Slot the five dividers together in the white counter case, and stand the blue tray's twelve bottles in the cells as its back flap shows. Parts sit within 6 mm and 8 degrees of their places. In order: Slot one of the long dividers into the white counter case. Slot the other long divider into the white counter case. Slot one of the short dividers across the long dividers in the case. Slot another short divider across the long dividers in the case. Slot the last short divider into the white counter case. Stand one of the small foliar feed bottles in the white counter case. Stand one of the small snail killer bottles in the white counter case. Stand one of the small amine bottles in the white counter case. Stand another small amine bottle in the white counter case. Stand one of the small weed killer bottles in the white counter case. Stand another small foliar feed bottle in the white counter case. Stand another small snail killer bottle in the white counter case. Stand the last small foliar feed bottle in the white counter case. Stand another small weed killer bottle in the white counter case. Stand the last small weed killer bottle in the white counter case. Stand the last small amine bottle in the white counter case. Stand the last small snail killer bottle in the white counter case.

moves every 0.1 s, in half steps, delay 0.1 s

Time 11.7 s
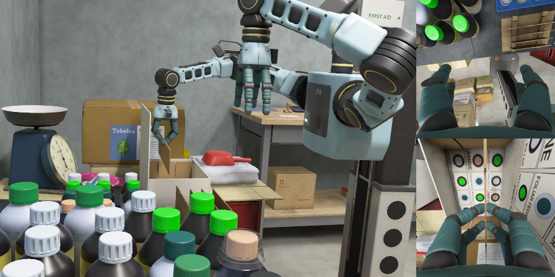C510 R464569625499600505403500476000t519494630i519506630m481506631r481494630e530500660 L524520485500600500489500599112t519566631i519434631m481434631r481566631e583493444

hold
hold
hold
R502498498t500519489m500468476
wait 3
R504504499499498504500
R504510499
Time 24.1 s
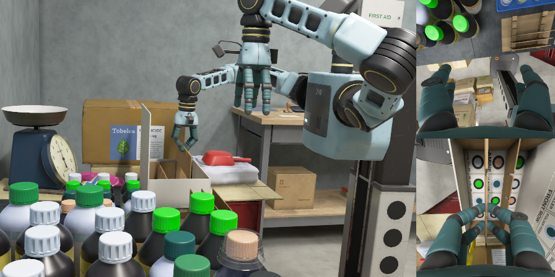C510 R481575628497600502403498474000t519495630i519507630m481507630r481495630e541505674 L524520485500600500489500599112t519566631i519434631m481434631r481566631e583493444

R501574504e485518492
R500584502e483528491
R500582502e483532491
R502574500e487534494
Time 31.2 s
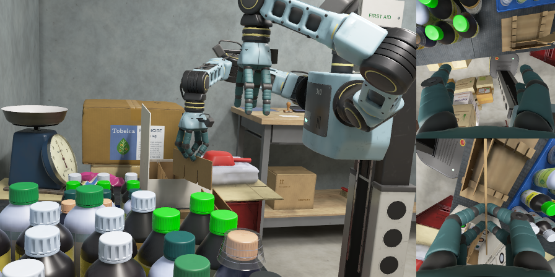C510 R490568569500600499423499436000t519494629i519507630m481507630r481495630e520502638 L524520484500600500489500599112t519566631i519434631m481434631r481566631e583493444

R477486606502450500500
R479492606500450500500
R481496606500450500500
R483502607502450500500
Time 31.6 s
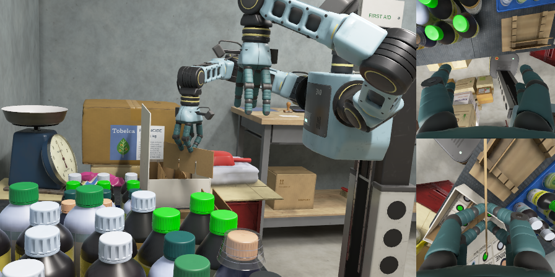C510 R486566586500600499444499417000t519494629i519507630m481507630r481495630e524503651 L524520484500600500489500599112t519566631i519434631m481434631r481566631e583493444

R483506605502450500500
R481510604502450500500e534514556
R477510606502450500500e533514550
R473510607502450500500e533512546
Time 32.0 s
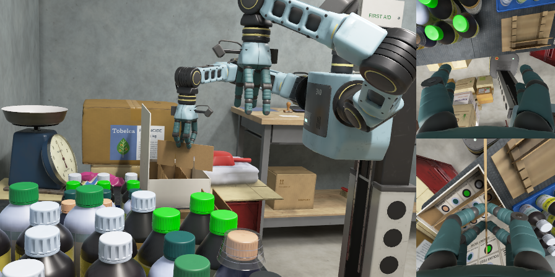C510 R483567603500600499470499405000t519494629i519507630m481507630r481495630e530506662 L524520485500600500489500599112t519566631i519434631m481434631r481566631e583493444

R470510611502450500500e532516542
R465510616502448500500e531516537
R460510621500448500500e529516533
R461510619500452500500t500519489e521512524
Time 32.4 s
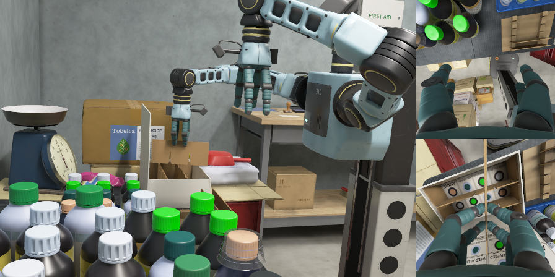C510 R477569622500600500499500400000t519494629i519507630m481507630r481495630e536508670 L524520485500600500489500599112t519566631i519434631m481434631r481566631e583493444

R464510612502460500500
R469508592502470502500
R479508568502478502500
R487506541
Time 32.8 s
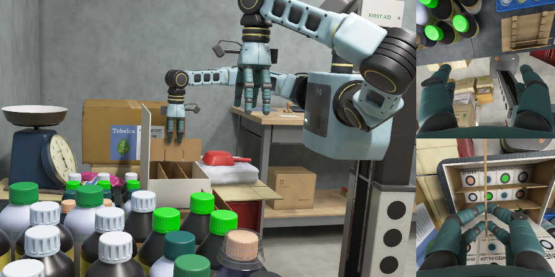C510 R471570639500600499520499402000t519494629i519507630m481507630r481495630e539510674 L524520485500600500489500599112t519566631i519434631m481434631r481566631e583493444

R495502519502494500500
R499500508
hold
hold
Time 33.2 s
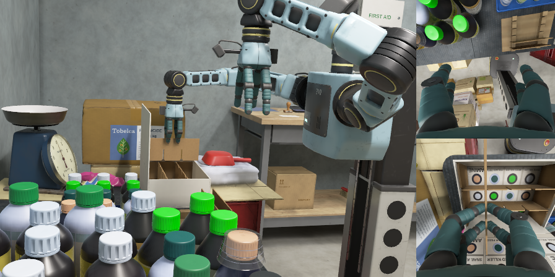C510 R470571643500600500524500403000t519494629i519507630m481507630r481495630e540511674 L524520485500600500489500599112t519566631i519434631m481434631r481566631e583493444

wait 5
R503498496
hold
hold
hold
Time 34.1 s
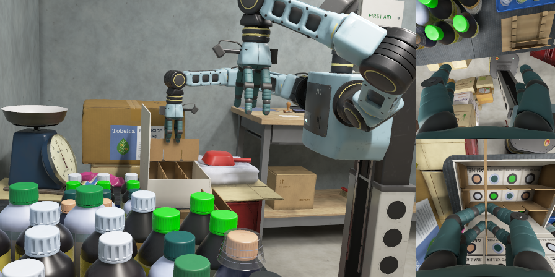C510 R470571643500600500524500403000t519494629i519507630m481507630r481495630e540511674 L524520485500600500489500599112t519566631i519434631m481434631r481566631e583493444

hold
R498502500498500500500
R494504499496500499500
R490506498
R490506498
R490508496
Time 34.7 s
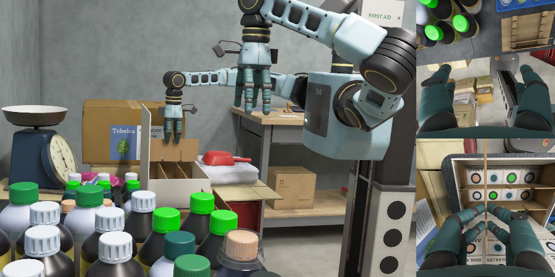C510 R469572643501600499524499403000t519494629i519507630m481507630r481495630e539511674 L524520485500600500489500599112t519566631i519434631m481434631r481566631e583493444

R492512497
R496518499
R500526500
R502538500
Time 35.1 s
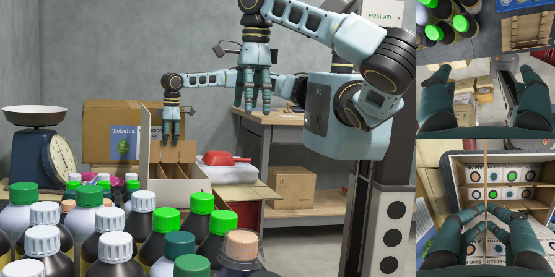C510 R467574642501600498524498403000t519494629i519507630m481507630r481495630e538512673 L524520485500600500489500599112t519566631i519434631m481434631r481566631e583493444

R504550501
R504564501
R504574501e489522492
R504580501e487522490
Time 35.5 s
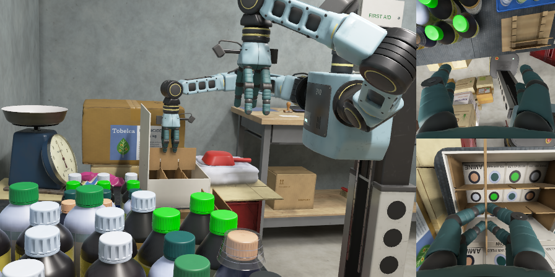C510 R467581642501600498524498403000t519494629i519507630m481507630r481495630e537515672 L524520485500600500489500599112t519566631i519434631m481434631r481566631e583493444

R502578500t500518490m500468478e486520488
R502566500
R502550500500500500500
R502530500
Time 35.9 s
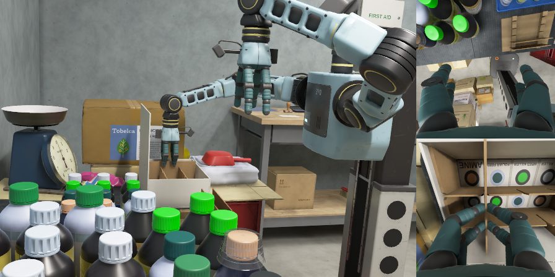C510 R467594642501600498524498403000t519494629i519507630m481507630r481495630e535518671 L524520485500600500489500599112t519566631i519434631m481434631r481566631e583493444

hold
hold
hold
hold
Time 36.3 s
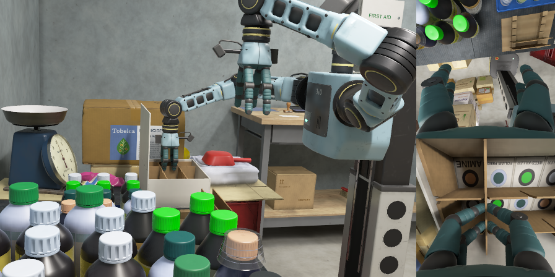C510 R467598642501600499524498403000t519494630i519507630m481507630r481495630e535519670 L524520485500600500489500599112t519566631i519434631m481434631r481566631e583493444

R502500500t500514493i500475485m500475485r500524485
R504496501t500505498i500491496m500491496r500509496
R504478501t500499500i500501500m500501500r500499500
R504460499500502500500t500497500i500503500m500503500r500497500
R506440491500506500500t500496500i500504500m500504500r500496500
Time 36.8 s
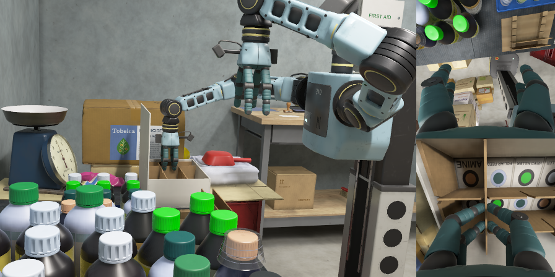C510 R467596642501600499524498403000t519493630i519509631m481509631r481493631e535519670 L524520485500600500489500599112t519566631i519434631m481434631r481566631e583493444

R512430478500512500500
R522422453500524500500t500498500r500496500
R531420430500534500500t500497500i500502500m500502500r500496500
R538430411500542498500i500502500e495468491
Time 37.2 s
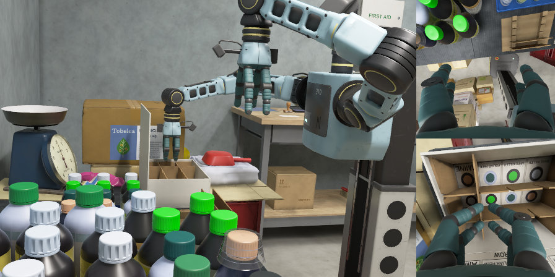C510 R469585638501600499516498401007t519489630i519512631m481512630r481489631e537516672 L524520485500600500489500599112t519566631i519434631m481434631r481566631e583493444

R545446398500546498500t500497501m500502500r500498500
R547468394500550498500i500502500
R547484394500550500500m500501501
R545496398500550500500r500499500
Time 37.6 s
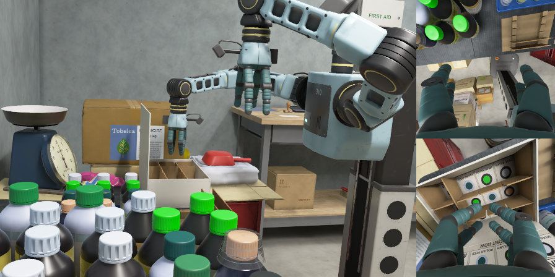C510 R476577622500600499490499401012t519486631i519514631m481514630r481486631e536511670 L524520485500600500489500599112t519566631i519434631m481434631r481566631e583493444

R544502400498550500500e473488465
R544508404498550498500
R541510405498550498500
R541512405500550500500
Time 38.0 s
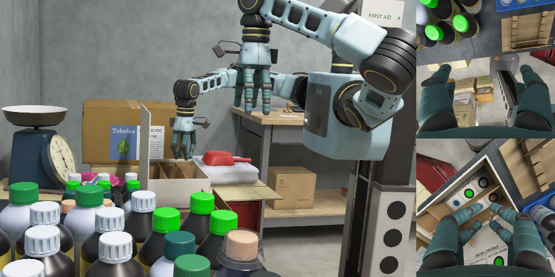C510 R483577605500600499462499407013t519486631i519515631m481514631r481486631e531509665 L524520485500600500489500599112t519566631i519434631m481434631r481566631e583493444

R541514407500550500500
R541516407500550500500
R539516407498550500500e467496438
R539518405498550500500
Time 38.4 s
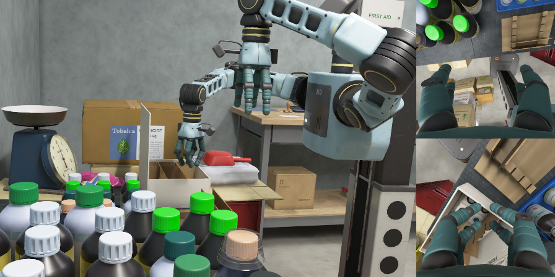C510 R489580590500600500438500422013t519486631i519515631m481514631r481485631e526509657 L524520484500600500489500599112t519566631i519434631m481434631r481566631e583493444

R540518403498550500500
R542518399498550500500
R545518396500550500500
R546518392500550500500e475506403
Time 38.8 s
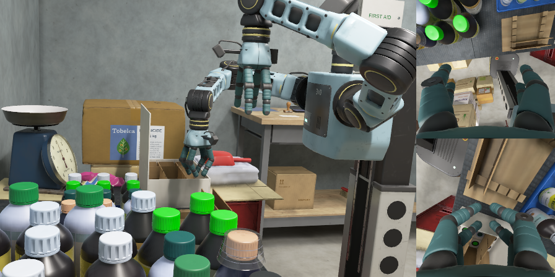C510 R496583573500600500418500442013t519486631i519515631m481514631r481485631e521509645 L524520484500600500489500599112t519566631i519434631m481434631r481566631e583493444

R546520388500548500500e480506398
R544520391498544500500
R540520401498536500500
R532516426498526502500
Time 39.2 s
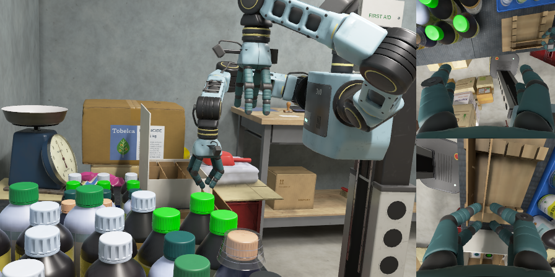C510 R503586555500600500406501466013t519486631i519515631m481514631r481485631e517510629 L524520484500600500489500599112t519566631i519434631m481434631r481566631e583493444

R522514451498518502500
R512508474
hold
hold
